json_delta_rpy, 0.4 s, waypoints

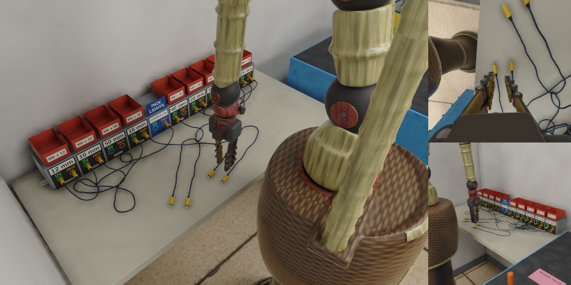R 387 -64 73, 1 0 -100, 100 -3 1, 26. Base. Camera -44 602 883, 43 -60 -68, -82 -57 -2

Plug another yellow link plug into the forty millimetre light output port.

{"arm": {"position": {"x": -10.4, "y": 5.2, "z": -1.0}, "rotation": {"roll": -0.3, "pitch": 0.5, "yaw": 4.5}}, "base": {"forward": -0.1, "left": 0.0, "turn_left": 0.0}}
